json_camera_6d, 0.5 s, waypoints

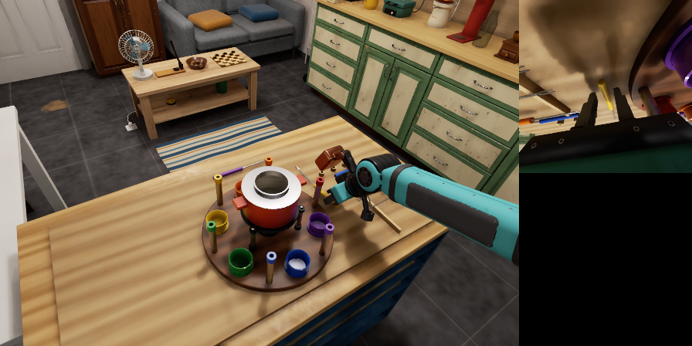R 219 76 945, -29 34 90, -86 33 -40, 30. Camera 726, 3 -73 -68
{"arm": {"position": [0.219, 0.076, 0.945], "rotation": [0.430, 0.882, -0.193, -0.856, 0.330, -0.399], "gripper": 0.030}}

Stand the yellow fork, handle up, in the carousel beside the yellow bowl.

{"arm": {"position": [0.219, 0.079, 0.948], "rotation": [0.431, 0.881, -0.194, -0.856, 0.330, -0.398], "gripper": 0.030}}
